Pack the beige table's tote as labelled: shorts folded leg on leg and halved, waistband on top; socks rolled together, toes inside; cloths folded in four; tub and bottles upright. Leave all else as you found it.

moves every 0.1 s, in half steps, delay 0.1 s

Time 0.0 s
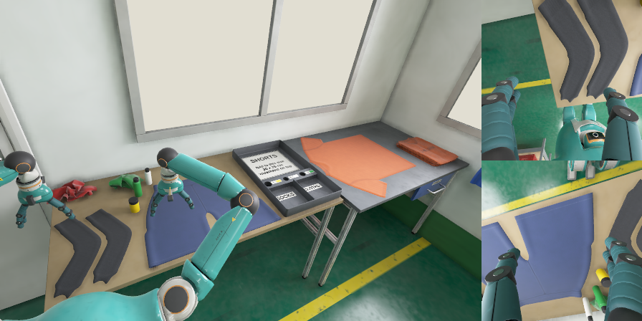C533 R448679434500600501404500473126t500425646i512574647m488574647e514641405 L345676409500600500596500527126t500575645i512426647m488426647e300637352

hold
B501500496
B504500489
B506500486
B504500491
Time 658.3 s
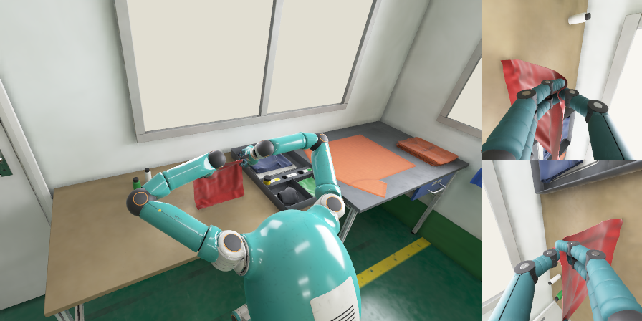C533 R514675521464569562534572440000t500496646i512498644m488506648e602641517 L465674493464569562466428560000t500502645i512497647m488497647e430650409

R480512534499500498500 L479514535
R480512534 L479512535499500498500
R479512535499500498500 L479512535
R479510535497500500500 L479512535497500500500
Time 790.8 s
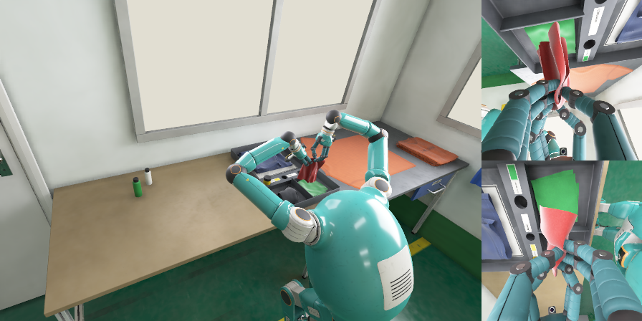C533 R613674535485598492550500413000t500494644i512507645m488507645e691643549 L601678533561571535464485592000t500506643i512492645m488489646e508664474

R508502507t500501500
R508502507t500500501i500500501m500501500
R506502508
R506502508m500501500
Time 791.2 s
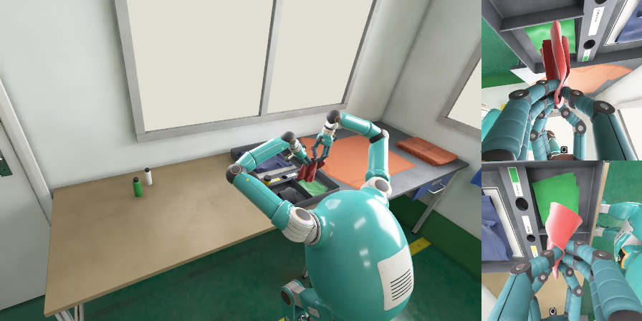C533 R615675537485598491550500413000t500493645i512508646m488507645e692644549 L601678533561571535464485592000t500506643i512491645m488490646e508664474

R509502509500502500500
R509502509m500500501
R506502508
R506502508
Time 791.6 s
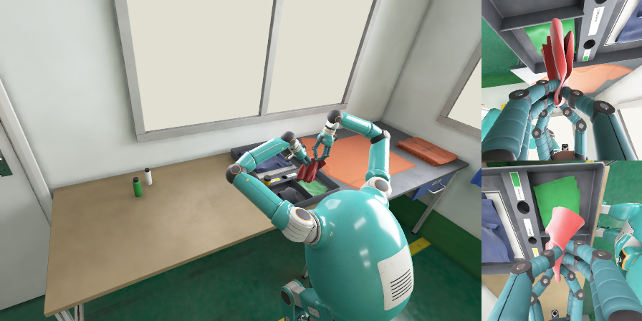C533 R616675539485598492549500413000t500492645i512508647m488508646e694645548 L602678533561571535464485592000t500506643i512492645m488489646e508664474

R509502509m500499500
R509502509
R509502509 Lm500518492
R506502508
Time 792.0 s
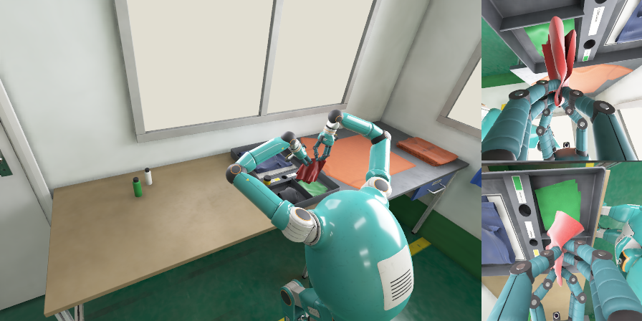C533 R618676541485598492549500413000t500492645i512508647m488508647e696646548 L602678533561571535464485592000t500506643i512492645m488490646e508664474

R506502508
R508502507 Lt500483490
R506502505 Li500516493
R504502505
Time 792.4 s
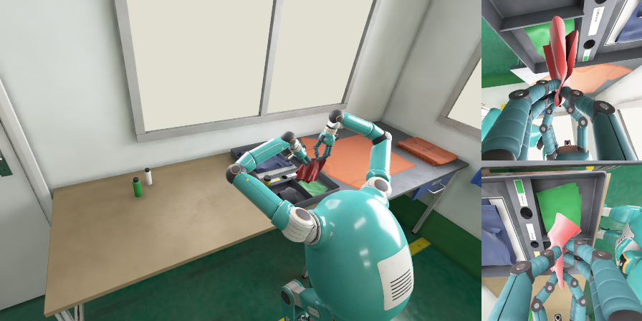C533 R619676542485598492549500413000t500492646i512508647m488508647e697646548 L602678533561571535464485592000t500506643i512492645m488490646e508664474

hold
hold
hold
hold
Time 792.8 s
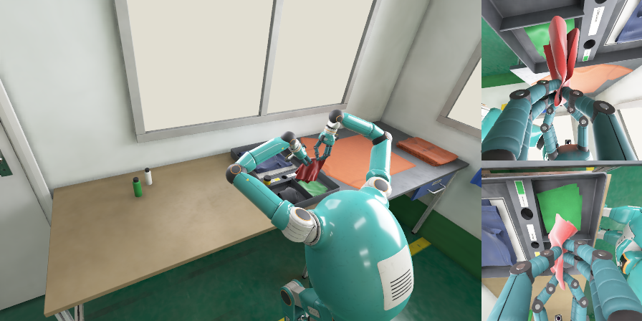C533 R619676542485598492549500413000t500492646i512508647m488508647e697646548 L602678533561571535464485592000t500506643i512492645m488490646e508664474

hold
hold
hold
hold
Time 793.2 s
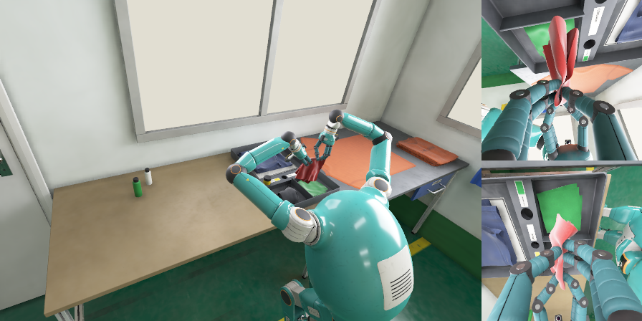C533 R619676542485598492549500413000t500492646i512508647m488508647e697646548 L602678533561571535464485592000t500506643i512492645m488490646e508664474

hold
hold
Rt500505498i500496499m500496499
Rt500510496i500492497m500492497
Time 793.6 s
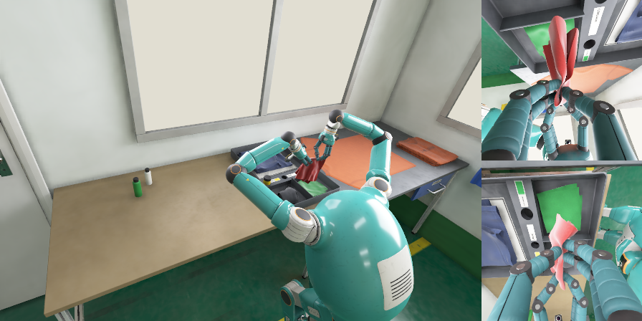C533 R619676542485598492549500413000t500492646i512508647m488508647e697646548 L602678533561571535464485592000t500506643i512492645m488490646e508664474

Rt500515493i500488495m500488495
Rt500516492
hold
R502500499
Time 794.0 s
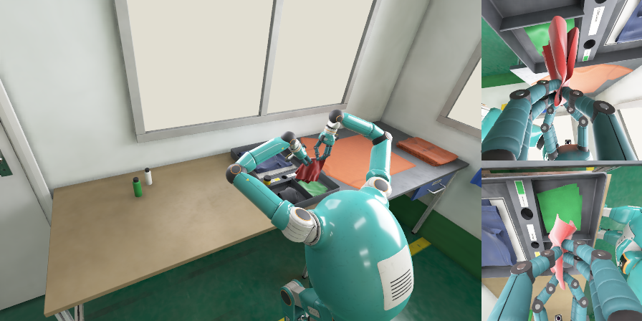C533 R619676542485598492549500413000t500493645i512507647m488508647e697646548 L602678533561571535464485592000t500506643i512492645m488490646e508664474

R499500498
R496500498
hold
hold
